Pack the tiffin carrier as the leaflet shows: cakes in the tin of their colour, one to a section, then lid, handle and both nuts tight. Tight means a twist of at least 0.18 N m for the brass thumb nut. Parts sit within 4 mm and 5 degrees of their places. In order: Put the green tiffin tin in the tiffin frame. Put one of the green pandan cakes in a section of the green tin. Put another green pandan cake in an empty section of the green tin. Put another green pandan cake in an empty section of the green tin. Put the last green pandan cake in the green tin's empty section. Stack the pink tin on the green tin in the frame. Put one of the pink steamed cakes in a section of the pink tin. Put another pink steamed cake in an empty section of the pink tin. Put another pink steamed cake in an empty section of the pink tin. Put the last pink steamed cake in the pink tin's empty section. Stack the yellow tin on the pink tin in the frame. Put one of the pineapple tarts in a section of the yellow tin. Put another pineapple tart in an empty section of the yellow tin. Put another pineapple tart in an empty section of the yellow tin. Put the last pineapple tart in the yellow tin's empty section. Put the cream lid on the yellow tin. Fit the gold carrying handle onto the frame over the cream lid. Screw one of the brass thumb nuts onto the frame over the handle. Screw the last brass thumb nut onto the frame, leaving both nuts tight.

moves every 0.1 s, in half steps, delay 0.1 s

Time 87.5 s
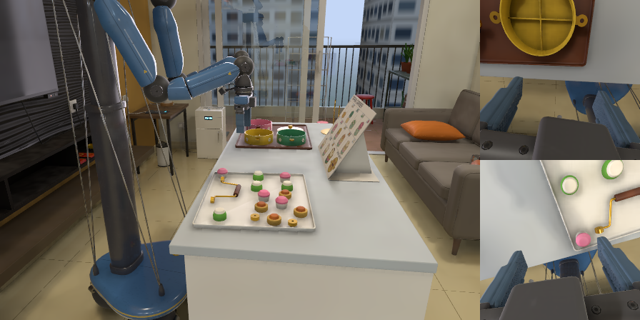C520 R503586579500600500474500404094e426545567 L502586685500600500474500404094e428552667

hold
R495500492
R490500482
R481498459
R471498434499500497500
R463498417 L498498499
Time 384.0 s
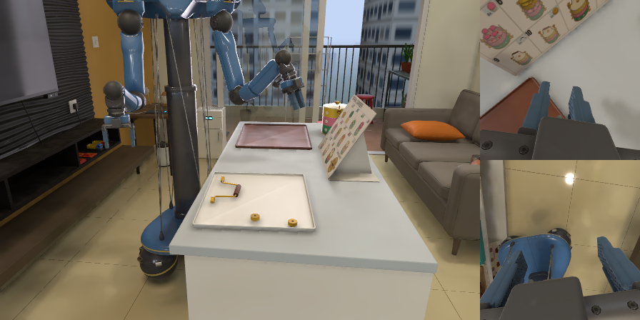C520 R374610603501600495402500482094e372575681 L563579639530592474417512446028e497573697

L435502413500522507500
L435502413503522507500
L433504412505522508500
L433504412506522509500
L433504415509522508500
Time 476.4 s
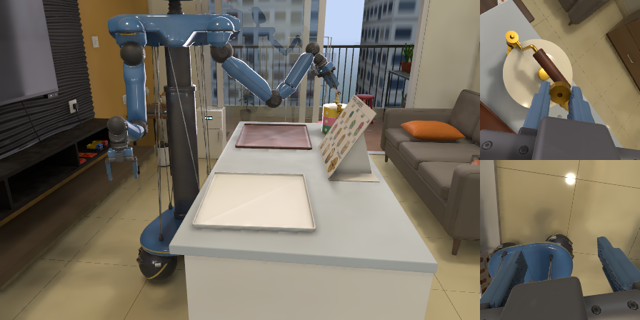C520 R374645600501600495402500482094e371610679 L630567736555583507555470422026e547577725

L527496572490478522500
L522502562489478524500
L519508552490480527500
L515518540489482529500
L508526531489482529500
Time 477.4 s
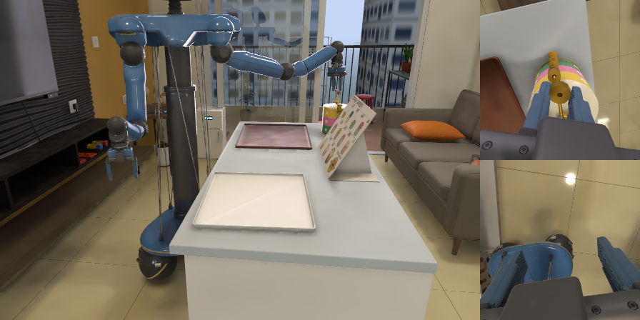C520 R374645600501600495402500482094e371610679 L638579758504600501588497452026e562542737

L498502499498434503500
L500498500500420500500
L500498500500416500500
L500498500500418500500
L500500500500418500500
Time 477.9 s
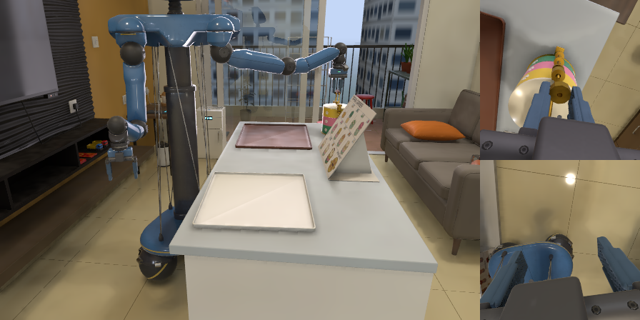C520 R374645600501600495402500482094e371610679 L637580758500600500599500516026e563541737

L500500500500418500500
L498498499500422500500
L498498499500452500500
L500500500500484500500
hold
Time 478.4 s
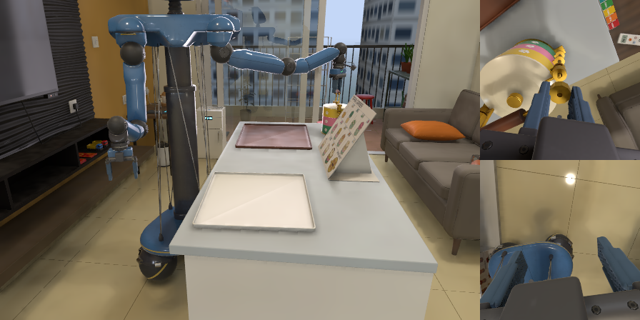C520 R374645600501600495402500482094e371610679 L637580758500600500573500569026e563541737

hold
L498506499
L498516499
L498526499
L497530501
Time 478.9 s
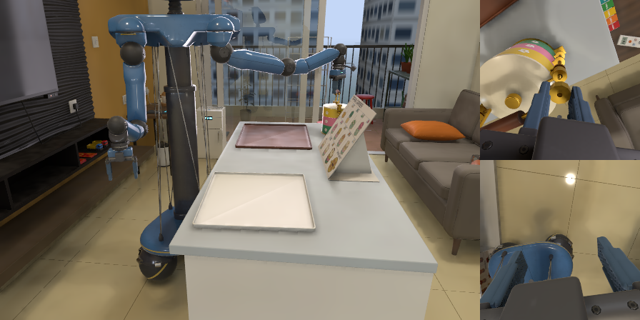C520 R374645600501600495402500482094e371610679 L637582757500600500572500569026e562543737

L498524499
L500516500
L498510499
hold
hold
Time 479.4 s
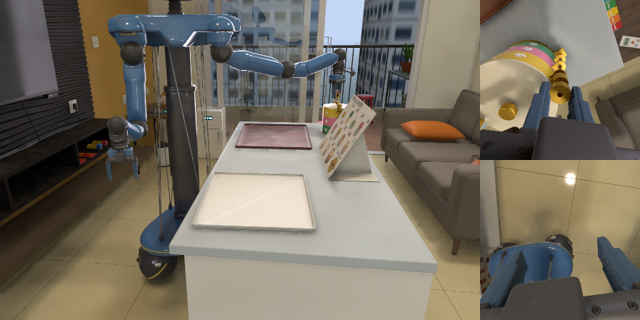C520 R374645600501600495402500482094e371610679 L637588757500600500572500569026e561546737

hold
L499500502
L499504502
L499506502
L499506502
hold
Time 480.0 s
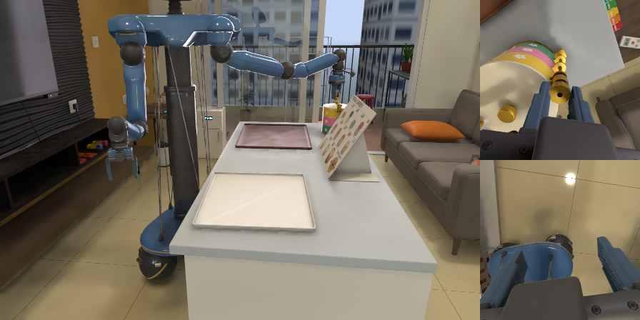C520 R374645600501600495402500482094e371610679 L637589758500600500573500569026e561546737

hold
hold
L500500500500506500500
L500500500500544500500
L500500500500584500500
L500500500500602500500
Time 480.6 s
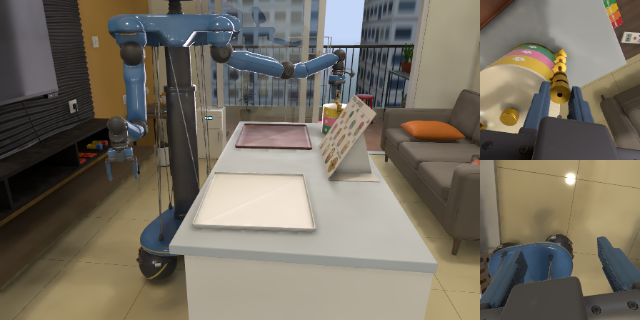C520 R374645600501600495402500482094e371610679 L637589757500600500586500551026e561546737

L500500500500604500500
L500500500500606500500
L499500502500606500500
L499500502498604499500
L499500502498604499500
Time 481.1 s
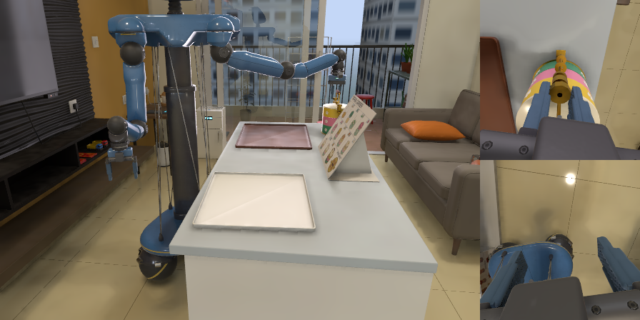C520 R374645600501600495402500482094e371610679 L636589757500600500589500455026e561546737

L499500502501606498500
L500500500501606498500
L500500500500606500500
L499502502500606500500
L499500502500606500500
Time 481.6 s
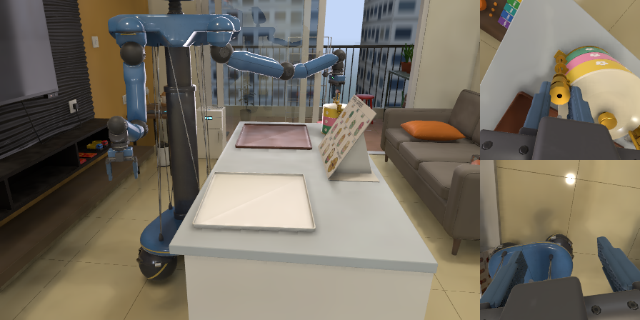C520 R374645600501600495402500482094e371610679 L636589758500600500511500401025e561547737

L499500502500606500500
L499500502500606500500
L499500502500606500500
L499500502500604500500
L501502503500604500500
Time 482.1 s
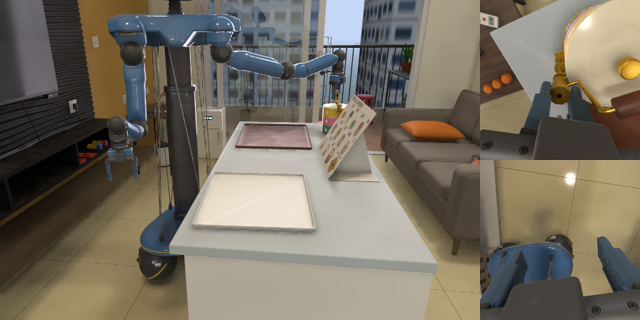C520 R374645600501600495402500482094e371610679 L636589758500600500422500438025e561547737

L501502503500606500500
L501502503501606498500
L502502501501606498500
L502502501500606500500
L502502501500606500500
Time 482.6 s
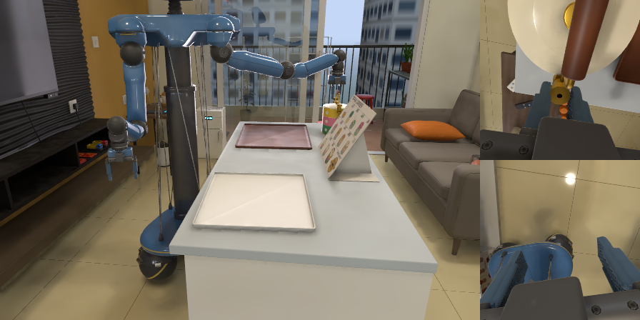C520 R374645600501600495402500482094e371610679 L636589758500600500405500532025e561546737

L502502501501598498500
L502502501501560498500
L502502501500522500500
hold
hold
